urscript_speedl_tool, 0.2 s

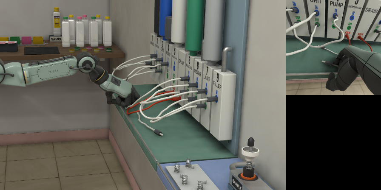R -70 553 1865, 7 89 45, 99 0 -15, 21, tips 22 28 129, 23 84 130, 8 53 89, -13 48 80. Camera 552, 0 26 96, 100 -2 0

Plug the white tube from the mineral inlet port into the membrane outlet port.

speedl(in_tool([0.000, -0.005, 0.001, 0.00, 0.00, 0.00]), a=5)
rq_move(210)
set_thumb([0.000, -0.018, 0.000])
set_index([0.004, -0.017, 0.000])
set_middle([0.000, 0.000, 0.000])
set_ring([0.000, 0.000, 0.000])
